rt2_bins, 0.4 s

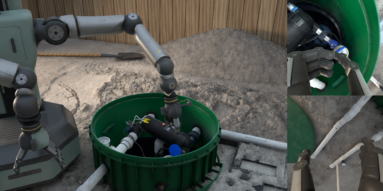R 550 84 355, 0 0 -100, 0 100 0, 126, tips 0 -75 145, 23 74 147, 0 74 147, -23 74 147. L 379 680 256, 17 12 -98, 98 -13 15, 0, tips 0 0 145, 23 -11 108, 0 -11 108, -23 -11 108. Camera 1444 148 1007, -85 30 -43, 34 94 -2

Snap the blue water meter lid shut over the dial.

0 128 128 128 128 128 128 0 128 128 128 128 128 128 128 128 128 128 128 128 128 131 91 125 120 186 255 128 128 128 128 128 128 128 128 128 128 128 128
